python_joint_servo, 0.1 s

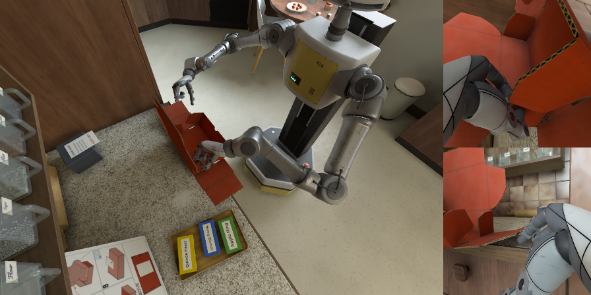R joints 4 59 -7 120 84 -23 17, 602 -299 909, 30 75 -58, 85 6 52, 51, tips 11 5 134, 16 97 135, 7 47 80, -11 43 71. L joints 49 37 -42 112 35 -60 -12, 726 65 950, 65 5 -76, -29 94 -19, 0, tips 19 -44 122, 20 -58 123, 7 -48 68, -11 -47 61. Torso joints 635. Base. Camera 845 403 1647, -29 -44 -85, -83 55 0
right.servo_j([0.074, 1.037, -0.126, 2.102, 1.469, -0.408, 0.303])
right.gripper.move(0.051)
right.move_thumb(0.011, 0.005, 0.134)
right.move_index(0.016, 0.097, 0.135)
right.move_middle(0.007, 0.047, 0.080)
right.move_ring(-0.011, 0.043, 0.071)
left.servo_j([0.859, 0.643, -0.727, 1.951, 0.607, -1.044, -0.215])
left.gripper.move(0.000)
left.move_thumb(0.019, -0.044, 0.122)
left.move_index(0.020, -0.058, 0.123)
left.move_middle(0.007, -0.048, 0.068)
left.move_ring(-0.011, -0.047, 0.061)
torso.move(0.635)
base.move(0.000, 0.000, 0.000)

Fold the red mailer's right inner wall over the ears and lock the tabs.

right.servo_j([0.127, 0.997, -0.121, 2.201, 1.149, -0.508, 0.612])
right.move_ring(-0.011, 0.044, 0.070)
left.servo_j([0.857, 0.642, -0.728, 1.944, 0.611, -1.039, -0.217])
left.move_thumb(0.025, -0.069, 0.109)
left.move_index(0.025, -0.035, 0.107)
